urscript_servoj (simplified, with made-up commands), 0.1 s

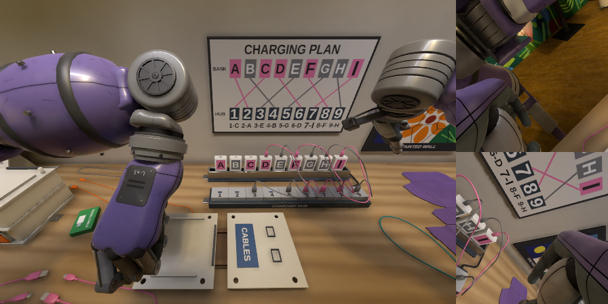R joints 154 61 -110 113 52 -100 48, 530 -385 251, -8 -60 -80, 96 -27 10, 13, tips 15 27 124, 16 67 126, 6 43 74, -10 40 66. L joints 130 36 -81 117 138 -109 -100, 315 110 199, 0 0 -100, 98 -20 0, 12, tips 17 -28 107, 18 -66 108, 6 -44 74, -10 -40 66. Torso joints 340. Base. Head 0 33. Camera 200 -2 441, 84 0 -54, 0 -100 0
right: servoj([2.6934, 1.0661, -1.9204, 1.9768, 0.9124, -1.7459, 0.8400])
right: rq_move(220)
right: set_thumb([0.015, 0.027, 0.124])
right: set_index([0.016, 0.067, 0.126])
right: set_middle([0.006, 0.043, 0.074])
right: set_ring([-0.010, 0.040, 0.066])
left: servoj([2.2655, 0.6262, -1.4128, 2.0401, 2.4109, -1.8999, -1.7493])
left: rq_move(223)
left: set_thumb([0.017, -0.028, 0.107])
left: set_index([0.018, -0.066, 0.108])
left: set_middle([0.006, -0.044, 0.074])
left: set_ring([-0.010, -0.040, 0.066])
set_torso([0.340])
set_base([0.000, 0.000, 0.0000])
set_head([-0.0013, 0.5713])

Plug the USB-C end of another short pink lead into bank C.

right: servoj([2.6934, 1.0635, -1.9200, 1.9773, 0.9132, -1.7482, 0.8417])
right: rq_move(219)
right: set_thumb([0.015, 0.027, 0.125])
left: servoj([2.2646, 0.6298, -1.4120, 2.0413, 2.4104, -1.9007, -1.7505])
left: set_index([0.018, -0.067, 0.108])
left: set_ring([-0.010, -0.040, 0.067])
set_base([0.000, 0.011, -0.0001])
